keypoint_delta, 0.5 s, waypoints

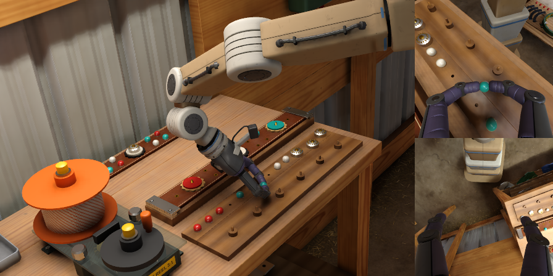R 466 413 1165, 0 100 0, -93 0 -38, 126, tips 0 -74 146, 0 74 147. L 48 699 995, 62 78 6, 11 0 -99, 11, tips 0 15 130, 0 -13 130. Base. Camera 717, -6 49 87, 99 11 0

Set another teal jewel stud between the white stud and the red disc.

R500500500 L501460500499500511502500489t500494497i500510495 B500500500
